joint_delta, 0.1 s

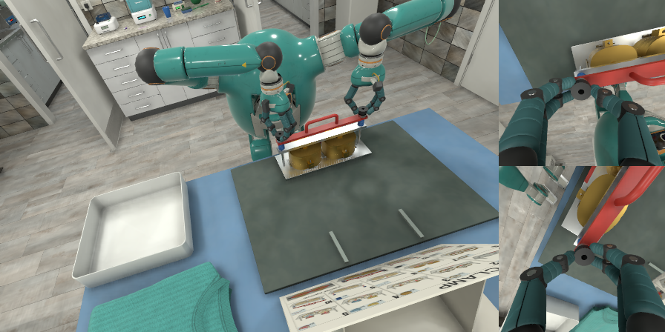R joints 143 50 -87 109 119 -83 41, 398 -12 166, 3 1 -100, 70 72 3, 20, tips 0 -17 145, 12 19 146, -12 20 147. L joints 137 97 -85 131 -60 93 -31, 352 256 166, 0 -2 -100, -7 -100 2, 19, tips 0 19 145, 12 -17 146, -12 -17 146. Torso joints 398. Base. Camera 1050 -49 686, -71 -8 -70, 6 98 -18

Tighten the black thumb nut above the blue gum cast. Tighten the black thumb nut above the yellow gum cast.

R533494455494524522761486t500529484i500476490m500475490 L500497498499502502221486t500468483i500522490m500524489 T501 B500500500
